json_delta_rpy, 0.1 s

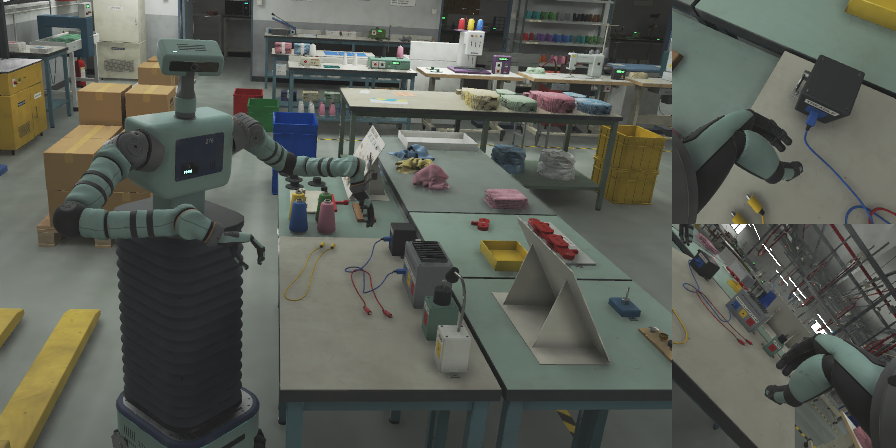R 501 -168 200, 30 30 -90, 58 70 42, 25, tips 12 21 104, 18 59 105, 4 58 105. L 365 527 106, 52 -52 -67, 11 -74 66, 25, tips 12 -20 104, 18 -58 105, 3 -58 105. Base. Camera 1677 -1292 914, -59 73 -34, 77 64 5

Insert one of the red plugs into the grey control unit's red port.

{"left": {"position": {"x": 1.2, "y": -4.2, "z": -0.2}, "rotation": {"roll": 5.4, "pitch": 1.1, "yaw": -2.1}, "grip": 0.32}}
